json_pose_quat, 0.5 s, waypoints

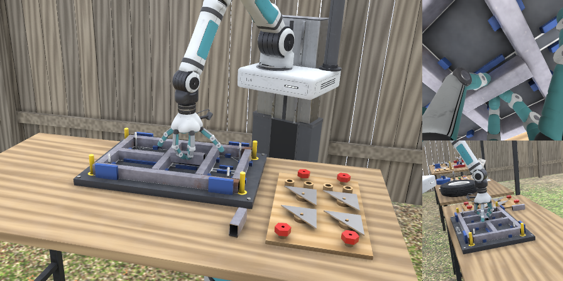R 545 -53 48, 0 2 -100, 92 40 0, 21, tips 0 -18 146, 110 -36 130, 8 16 145, -8 16 145, -110 -36 130. Base. Camera 1562 787 597, -76 -55 -35, -59 80 2
{"arm": {"position": [0.545, -0.053, 0.048], "rotation": [0.005, -0.550, -0.835, -0.006], "gripper": 0.021, "thumb": [0.000, -0.018, 0.146], "index": [0.110, -0.036, 0.130], "middle": [0.008, 0.016, 0.145], "ring": [-0.008, 0.016, 0.145], "little": [-0.110, -0.036, 0.130]}, "base": [0.000, 0.000, 0.000]}

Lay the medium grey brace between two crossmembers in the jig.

{"arm": {"position": [0.544, -0.053, 0.036], "rotation": [0.004, -0.550, -0.835, -0.001], "gripper": 0.006, "thumb": [0.000, 0.013, 0.123], "index": [0.112, -0.036, 0.129], "middle": [0.000, -0.007, 0.130], "ring": [0.000, -0.006, 0.130], "little": [-0.112, -0.036, 0.129]}}
